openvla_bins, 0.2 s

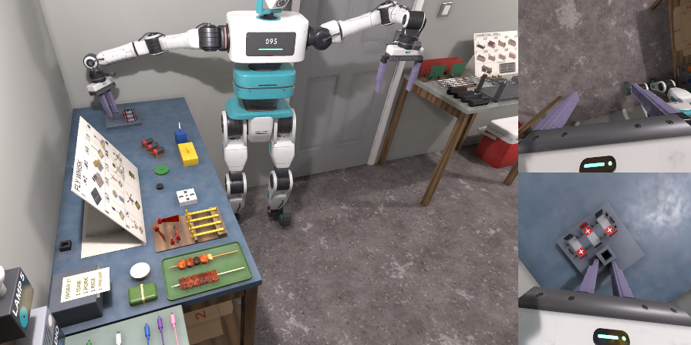R -724 -292 1708, 15 83 54, -36 55 -75, 28. L 542 -342 1394, -5 80 60, -98 7 -17, 128. Base. Camera 871, 5 -79 -60

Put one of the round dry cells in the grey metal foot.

133 132 124 128 128 128 55 128 128 128 128 128 128 255 128 128 128
